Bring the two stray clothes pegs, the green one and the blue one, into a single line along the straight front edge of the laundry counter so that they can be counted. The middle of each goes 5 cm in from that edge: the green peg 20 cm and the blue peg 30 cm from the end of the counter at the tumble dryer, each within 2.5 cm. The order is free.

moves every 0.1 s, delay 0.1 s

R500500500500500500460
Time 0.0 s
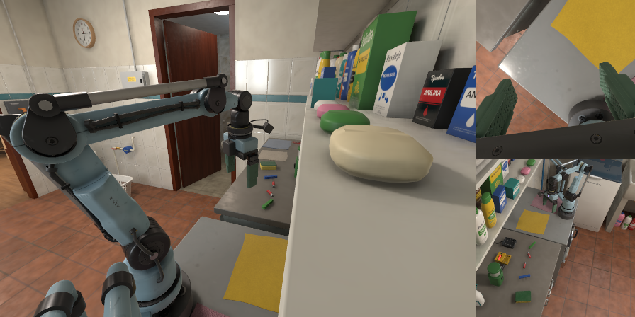C520 R502562376502600510558507419094

R504504506501499497460
R511509516503498493460
R519517527506498489500
R525523536508497485500
R527529540510497483468
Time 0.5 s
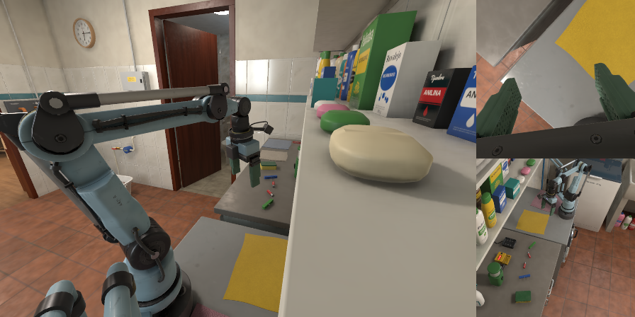C520 R507567383511598515560505420077

R528531541511497482500
R527533539512497482500
R525534538512497482500
R524537537513498483500
R524538536514498483500
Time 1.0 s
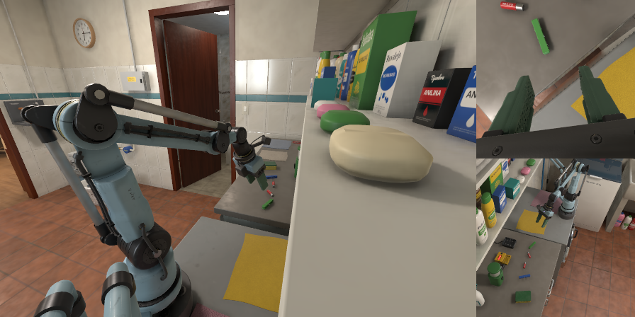C520 R520582402538587533565501424052

R522537532513498485500
R519535528512497486500
R514530522510498489500
R510524516508498491500
R506515509505499495500
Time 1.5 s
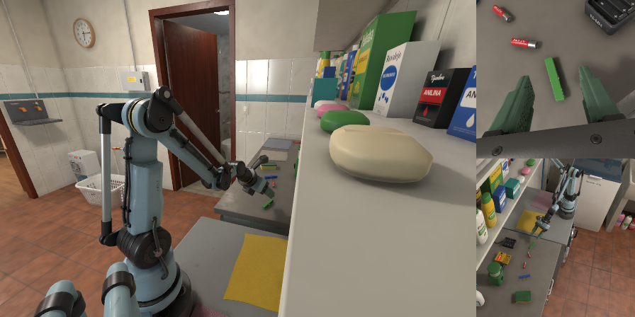C520 R530600417555566551568500426052

hold
R500501501
hold
hold
R503509504500499500500
R506518508500498499500
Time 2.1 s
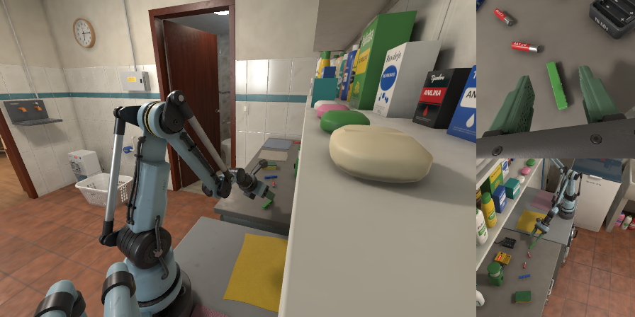C520 R530602418556565552568500427052

R508524511500497499500
R507525510500497500479
R506521508
R504515505
R502508503
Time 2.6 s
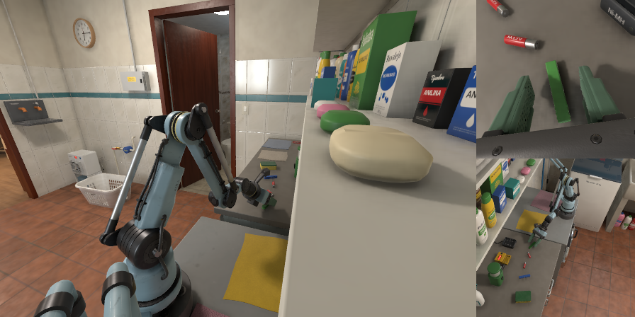C520 R534612422554564554571500429052

hold
hold
R500500500500500500477
hold
hold
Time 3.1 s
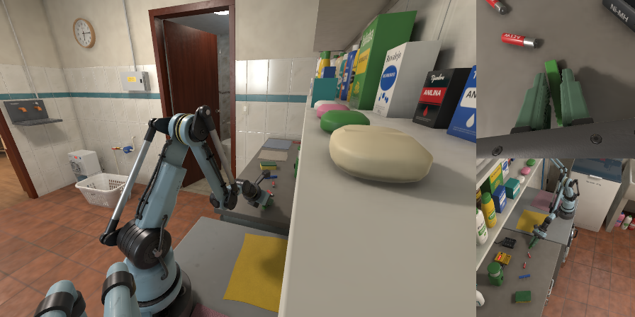C520 R534614423554564554571500429013

hold
R500498500
R499490501500501500494
R498480503
R495475507
R493476509500499500500
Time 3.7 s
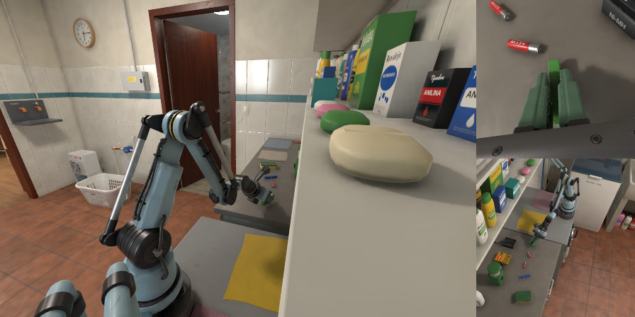C520 R533609423555564554570500429013

R494484507
R498493503
hold
hold
hold
R493498510500497500500
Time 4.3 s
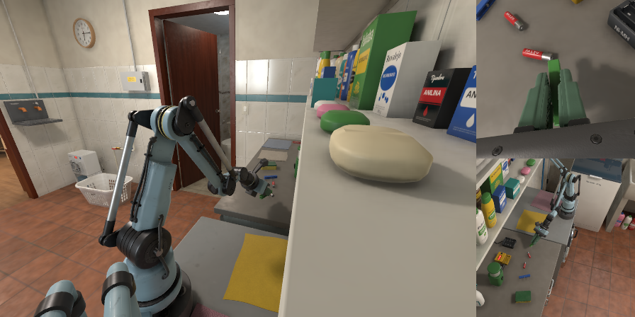C520 R532604426554564554571500429013

R484495522500494500500
R474494535500491500500
R469494542500489500500
R465496547500487500500
R465499547500487500500
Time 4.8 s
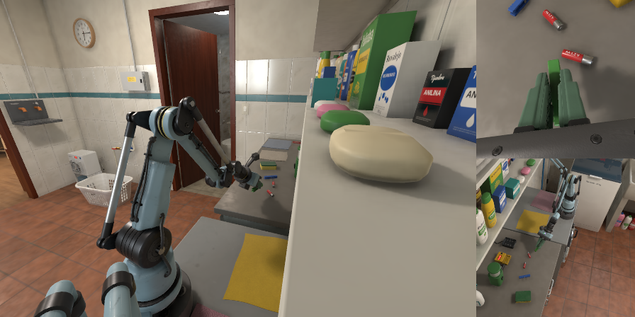C520 R522601439547564560579500439013

R465505547500488500500
R467510545501489500500
R473519535501491500500
R481526525500494500500
R490526513500497500500
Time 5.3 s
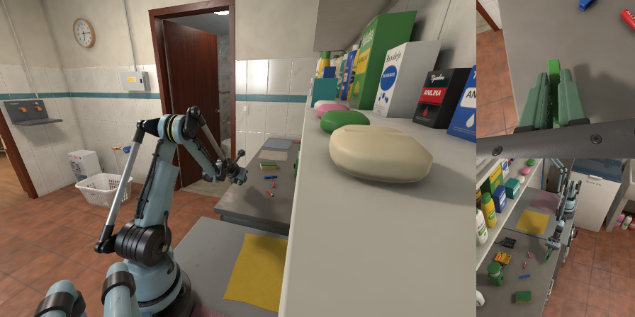C520 R506608461535564568589500454013

R495521506
R499513501
R500506500500499500529
hold
hold
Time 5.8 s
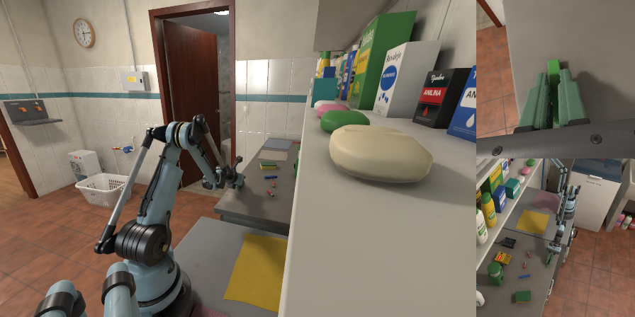C520 R505614462534564569590500456013

hold
hold
hold
hold
hold
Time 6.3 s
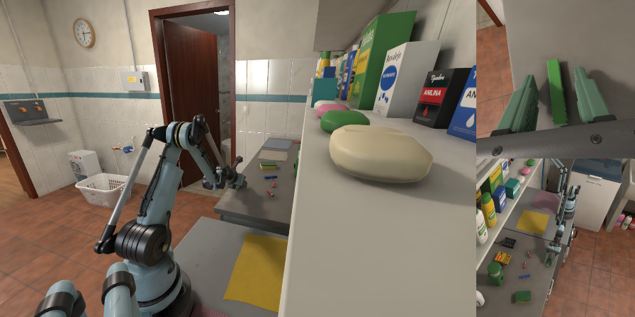C520 R505614462534564569590500456042

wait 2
R501489500500501500500
R504477502500502500500
R514468507499506500500
R525467514499511500518
R537476520500515500500
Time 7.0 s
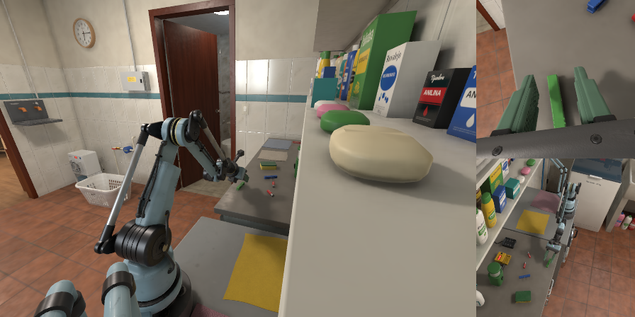C520 R508605464537565567587499451042

R544487524501517499500
R548497526502518498500
R547502526503518497500
R542505524503516497500
R537506520503514497500
